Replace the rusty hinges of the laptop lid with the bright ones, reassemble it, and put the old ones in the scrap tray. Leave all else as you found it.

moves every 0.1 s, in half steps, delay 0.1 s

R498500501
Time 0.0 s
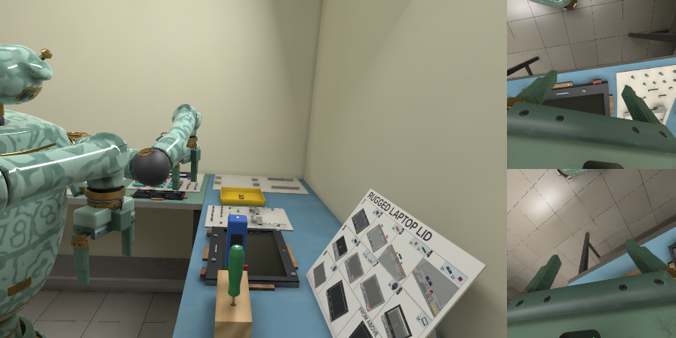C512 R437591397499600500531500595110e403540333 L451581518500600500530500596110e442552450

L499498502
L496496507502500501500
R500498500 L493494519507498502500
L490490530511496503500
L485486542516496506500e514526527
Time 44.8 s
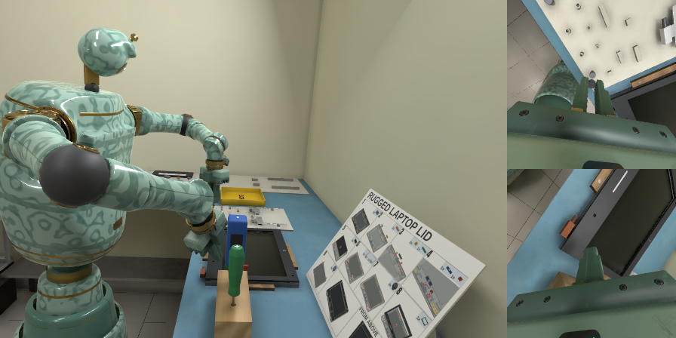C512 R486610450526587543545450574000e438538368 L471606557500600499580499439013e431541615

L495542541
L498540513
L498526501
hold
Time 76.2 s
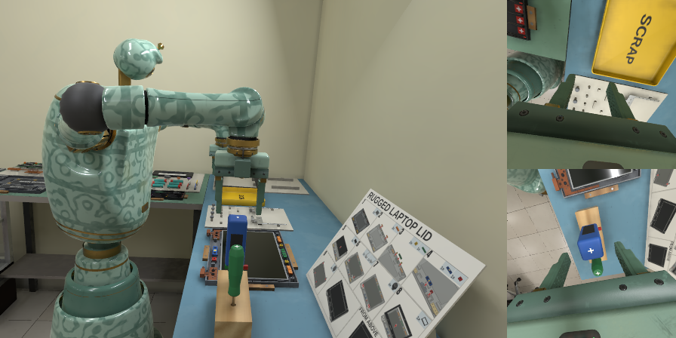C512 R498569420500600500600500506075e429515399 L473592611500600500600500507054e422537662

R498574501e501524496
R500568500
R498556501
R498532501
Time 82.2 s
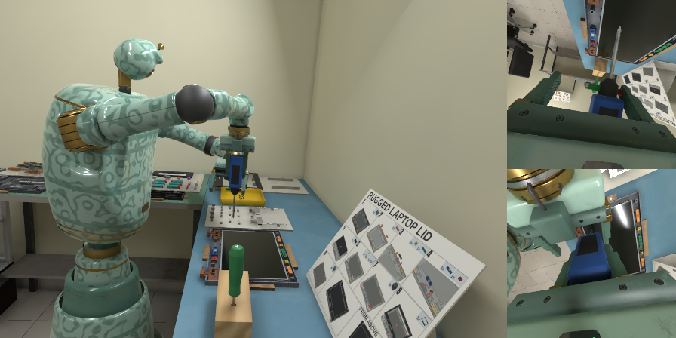C512 R492570520500600500600500494042e467512453 L486583519495553415600500494097e459564630

L523458564
R498496494 L522456571502502499500
R493496462 L509460574513500501500
R489496426 L492472579527500499500
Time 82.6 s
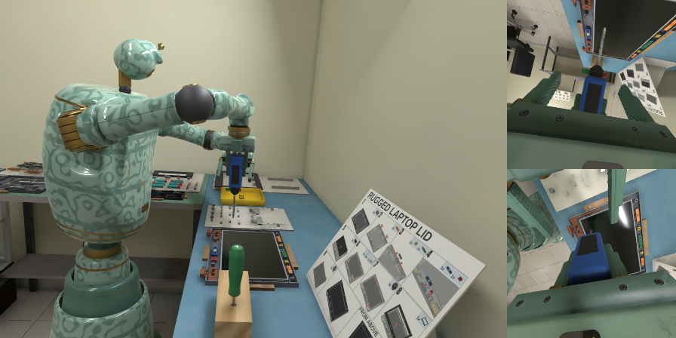C512 R492570519500600500600500494042e467512452 L491574533495554416600500494097e456558637

R486496402 L479494587535500498500
R486496394 L475516595537500498500
R486496392 L475528601537502498500
R486494392498500501500 L475532603539502499500
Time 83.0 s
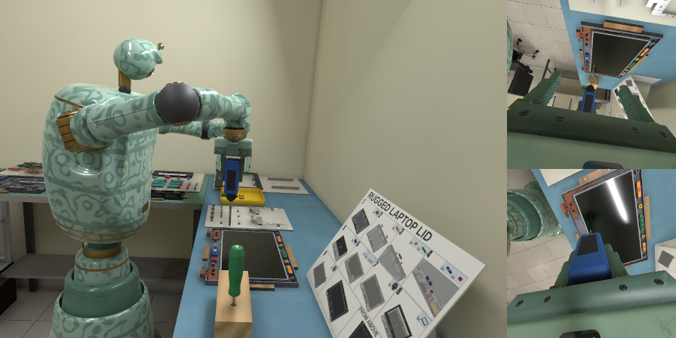C512 R490570498500600501600500494042e461512435 L487574552497573432600500495097e450548646

R485494390 L473534601539500499500
R485496390 L473532601539500497500
R485498390 L475532603539500497500
R485500390 L475532603539500499500
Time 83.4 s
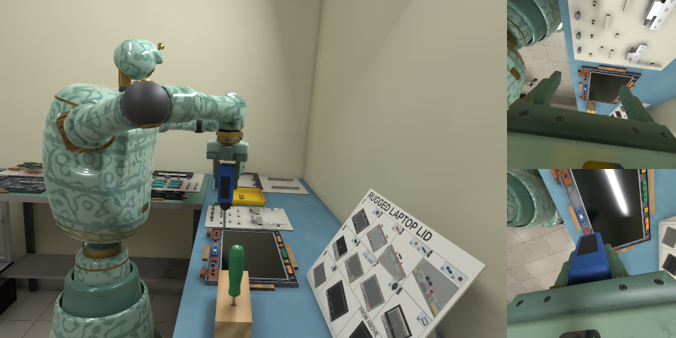C512 R487570475500600501600500494042e449512416 L482581573498589454600500494097e440542654

R486508394 L475532603539500499500
R488520406 L473530603539500499500
R491534438 L475528603537500498500
R494540471 L477528600537500498500
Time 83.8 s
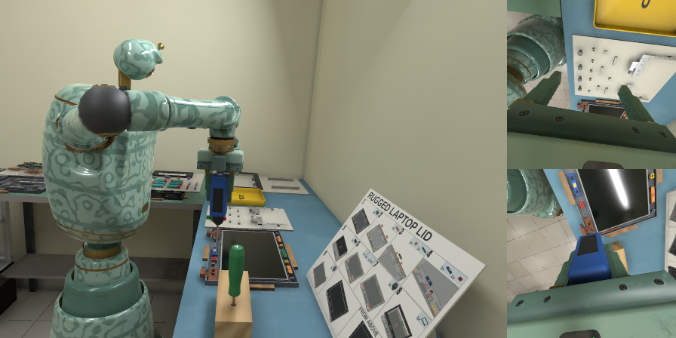C512 R484574454500600501600500494042e435516403 L477588595499598479600500495097e430538659

R500526492 L479524585533502499500
R499508498 L483518565525500499500
L492510536515500500500
hold
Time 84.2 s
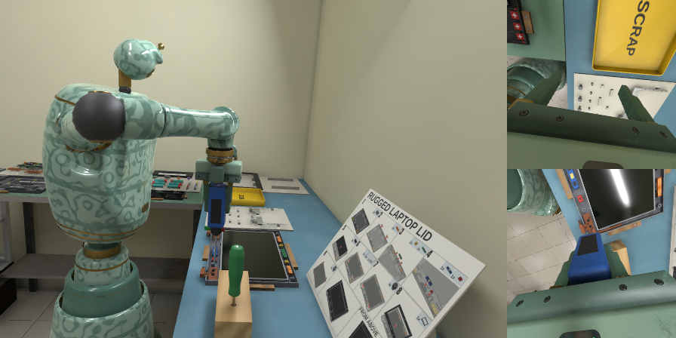C512 R484579452500600500600500494042e433519401 L473592611500600498600500495097e422537662

hold
hold
R496502501
R494508502 L498498501
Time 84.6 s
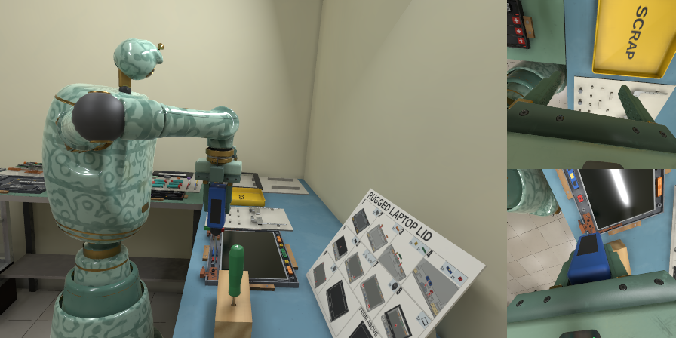C512 R484579452500600500600500494042e433519401 L473592611500600500600500494097e422537662

R496518501
R498526501
R498526501 L498500501
R498520501
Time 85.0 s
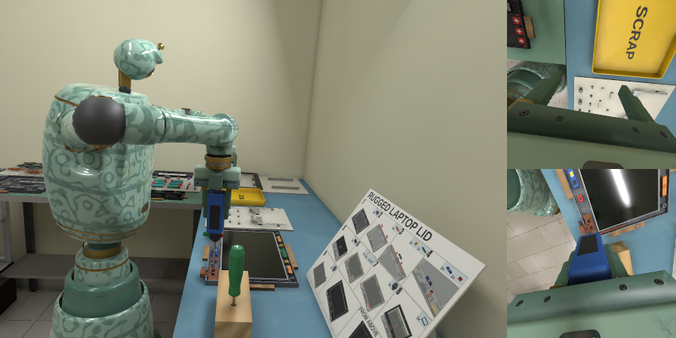C512 R483584453500600500600500494042e434521401 L473592611500600500600500494097e422537662

R498514501
R498510501
R500512500
R500512500
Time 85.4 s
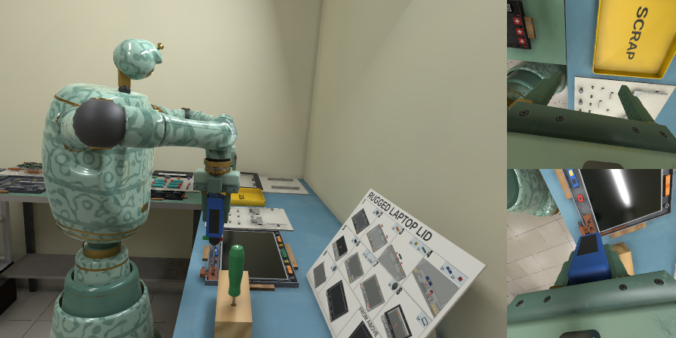C512 R483586453500600500600500494042e434522401 L473592612500600500600500494097e422536662

hold
hold
hold
hold
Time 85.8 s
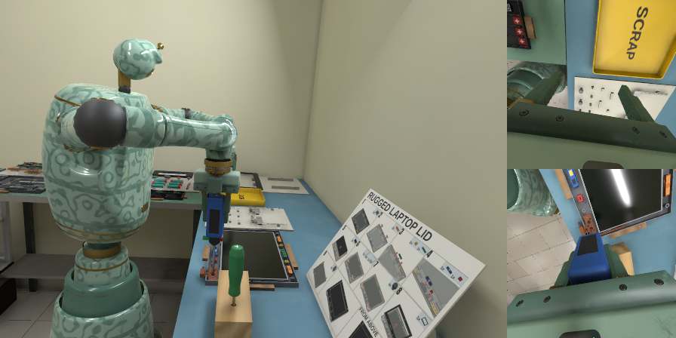C512 R483586453500600499600500494042e434522401 L473592612500600500600500494097e422537662

hold
hold
hold
hold
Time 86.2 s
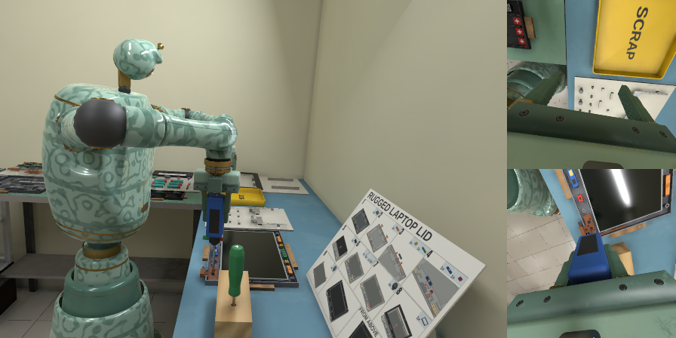C512 R483585453500600499600500494042e434522401 L473592612500600500600500494097e422537662

hold
hold
hold
hold
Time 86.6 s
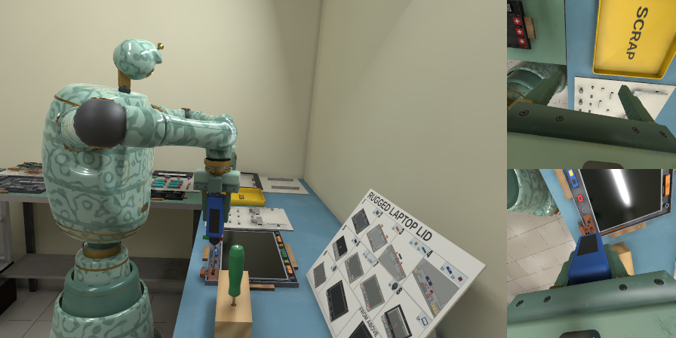C512 R483585453500600499600500494042e434522401 L473592612500600500600500494097e422537662

hold
hold
hold
hold
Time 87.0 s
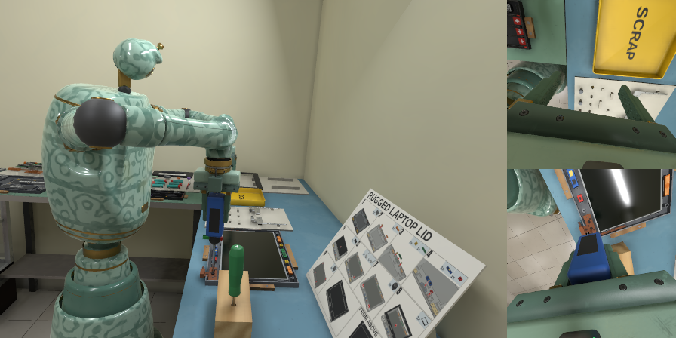C512 R483585453500600499600500494042e434522401 L472592612500600500600500494097e422537662

hold
hold
hold
hold
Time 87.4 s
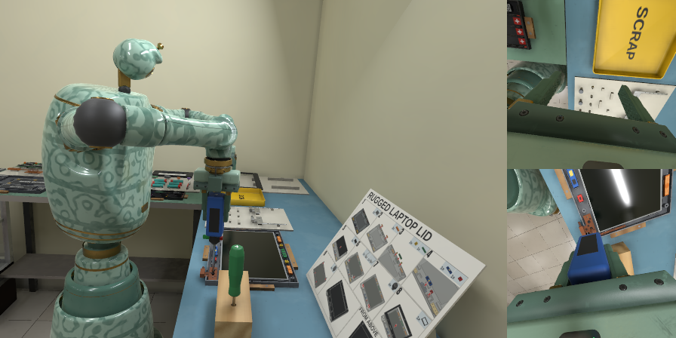C512 R483585453500600499600500494042e434521401 L472592612500600500600500494097e422537662

R499516498
hold
hold
hold
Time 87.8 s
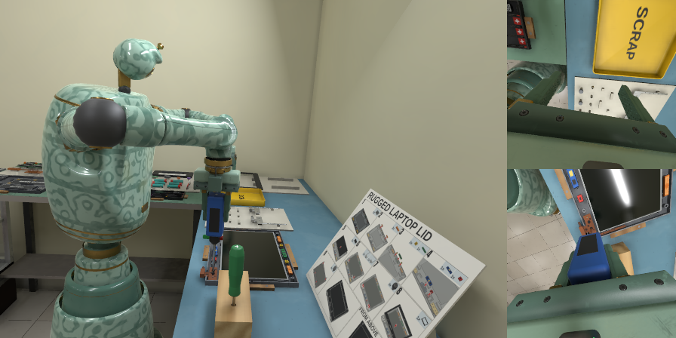C512 R483585453500600499600500494042e434522401 L472592612500600500600500494097e422537662

hold
R499494498
R499476502
R499474519
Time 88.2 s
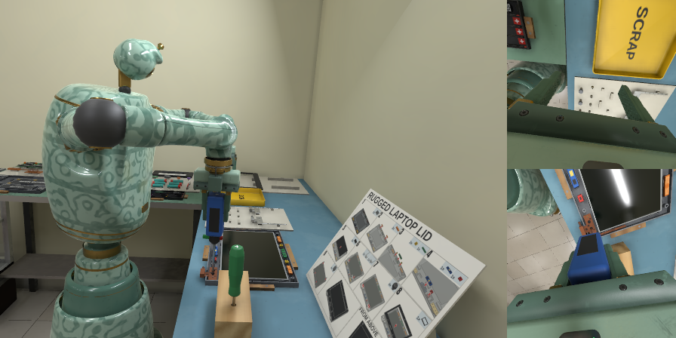C512 R483584453500600500600500494042e434522401 L473592611500600500600500494097e422537662

R495486535
R496504528
R499512511
R500516500
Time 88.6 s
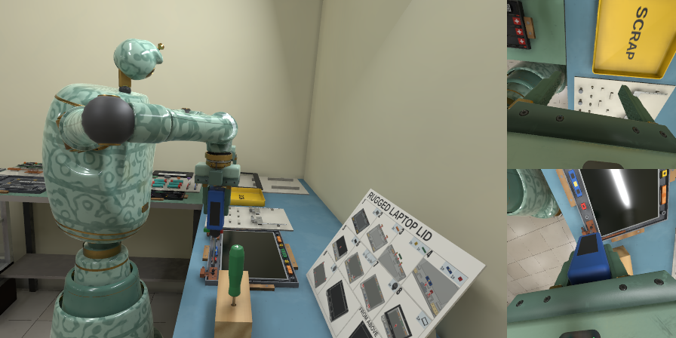C512 R483583458500600500600500494042e437520403 L473592612500600500600500494097e422537662

R499516498
R498514501
R498512501
R500510500
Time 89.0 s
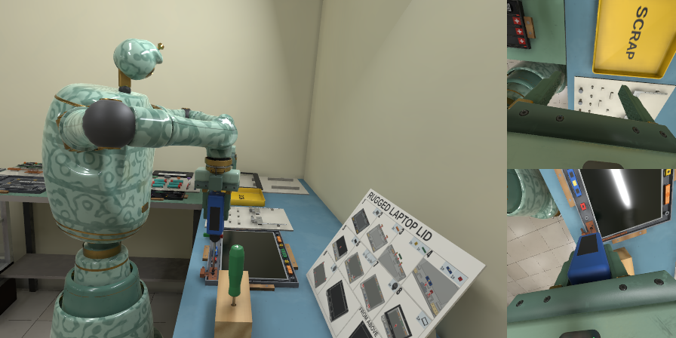C512 R483586458500600500600500494042e437522403 L473592611500600500600500494097e422536662

R500510500
hold
hold
hold
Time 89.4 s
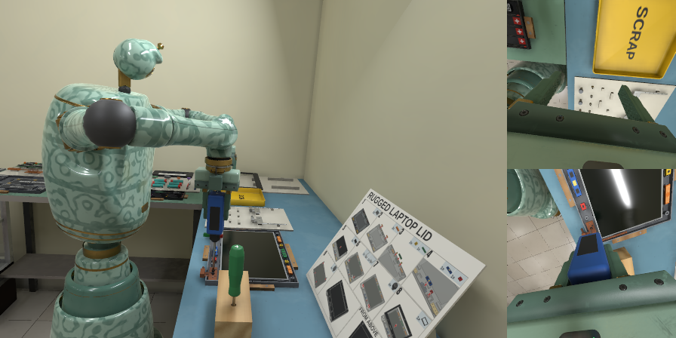C512 R483585458500600499600500494042e437522403 L473592612500600500600500494097e422536662

hold
hold
hold
hold
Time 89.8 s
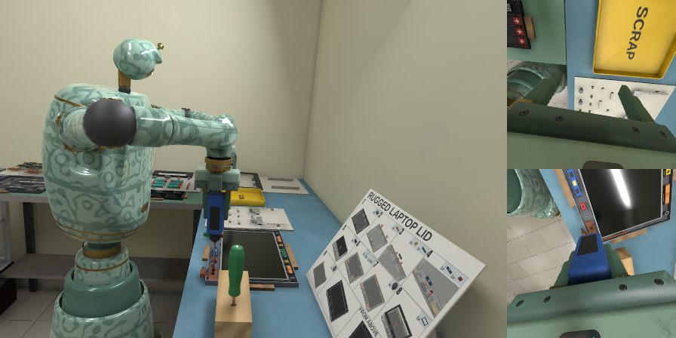C512 R483585458500600499600500494042e437522403 L473592612500600500600500494097e422537662

hold
hold
hold
hold
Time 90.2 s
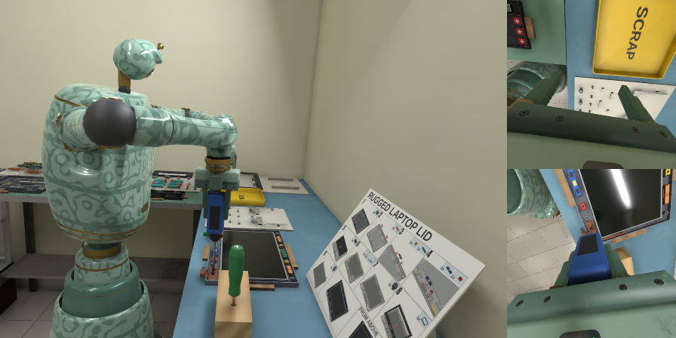C512 R483585458500600499600500494042e437521403 L473592612500600500600500494097e422537662

hold
hold
hold
hold
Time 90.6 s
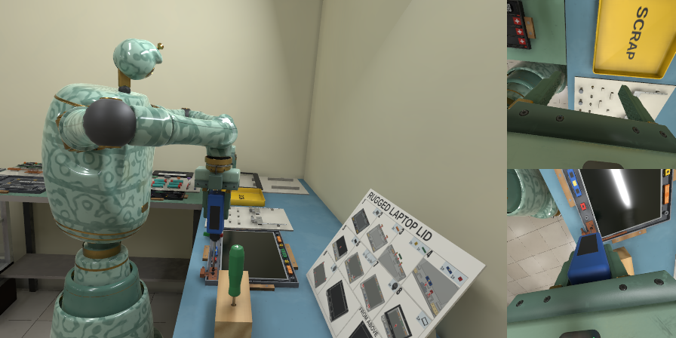C512 R483585458500600499600500494042e437521403 L473592612500600500600500494097e422537662

hold
hold
hold
hold
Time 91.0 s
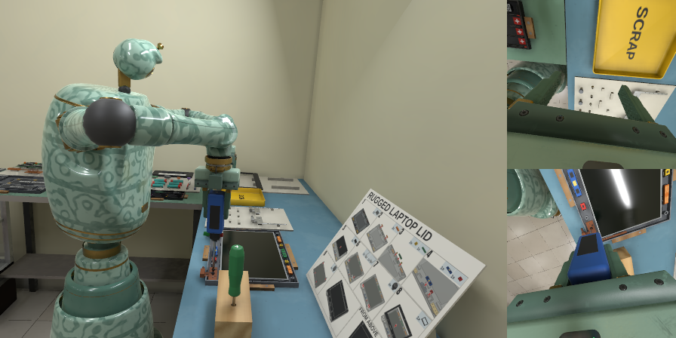C512 R483585458500600499600500494042e437521403 L472592612500600500600500494097e422537662

hold
hold
hold
hold
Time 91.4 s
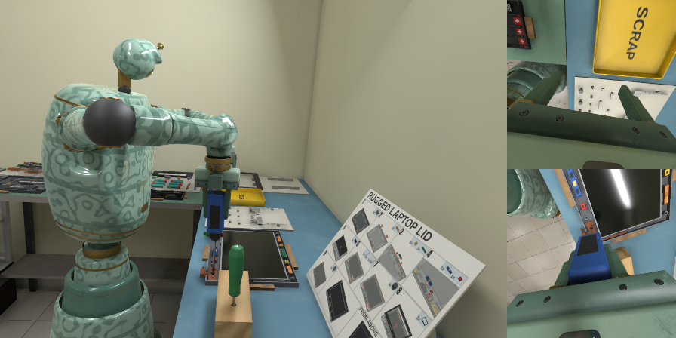C512 R483585458500600499600500494042e437521403 L472592612500600500600500494097e422537662

hold
hold
R499492498
R499466502
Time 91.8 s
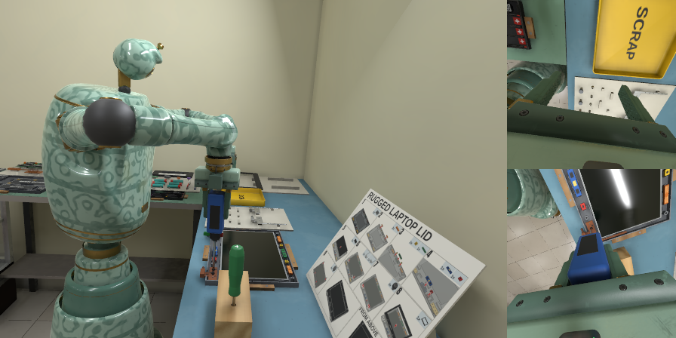C512 R483585458500600499600500494042e437521403 L473592612500600500600500494097e422537662

R499436517
R495424539
R493442569
R492466590e550470552
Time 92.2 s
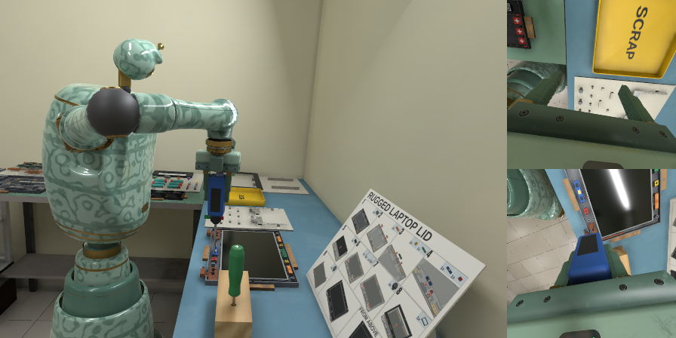C512 R482573463500600500600500494042e438517405 L473592611500600500600500494097e422537662

R491484600e557476563
R490492603
R489498605
R490500605
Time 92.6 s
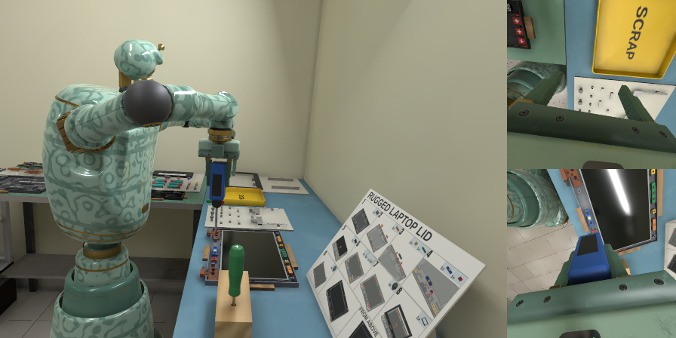C512 R481570484500600499600500494042e450512417 L473592611500600500600500494097e422537662

R490500605
R490502605
R491512598
R492526588
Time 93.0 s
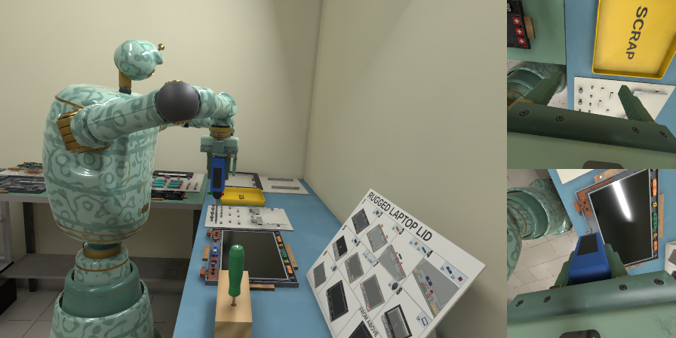C512 R479570507500600499600500494042e461511435 L473592611500600500600500494097e422537662

R495536555
R497540526
R500526506
hold
